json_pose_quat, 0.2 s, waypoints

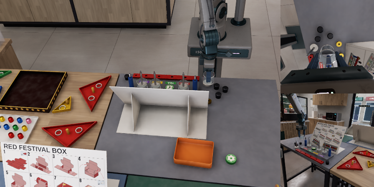R 452 -2 125, -1 1 -100, 100 1 -1, 52. Base. Camera 1676 5 1202, -69 -21 -69, -19 98 -10
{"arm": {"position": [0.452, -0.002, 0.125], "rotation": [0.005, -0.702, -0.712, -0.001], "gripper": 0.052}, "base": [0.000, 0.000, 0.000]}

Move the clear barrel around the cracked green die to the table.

{"arm": {"position": [0.451, -0.002, 0.073], "rotation": [0.004, -0.702, -0.712, -0.002], "gripper": 0.042}}
